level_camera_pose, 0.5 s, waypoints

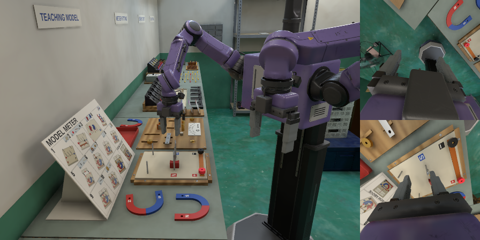R -48 430 1009, 0 100 -1, 93 0 -36, 50. L 218 281 599, 0 100 0, -49 0 87, 94. Base. Camera 558, -1 35 94, 100 2 0
R488607502500600499593500464050 L555570400500600500451500587094 B500500500

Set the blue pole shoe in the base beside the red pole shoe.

R481614547500600500553500415050
